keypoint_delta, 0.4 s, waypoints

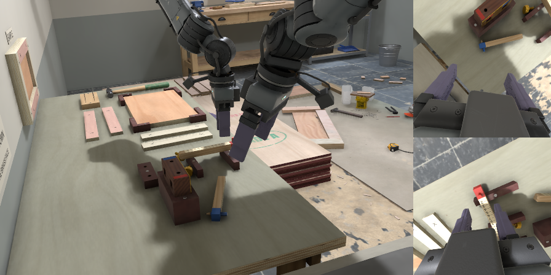R 22 397 1008, -1 100 -3, 9 -3 -100, 46. L 64 292 669, -31 93 18, 50 0 86, 94. Base. Camera 482, -2 38 92, 100 6 0

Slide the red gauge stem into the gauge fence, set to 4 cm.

R510514494487498505517502511 L500500499500498502500501502 B500500500
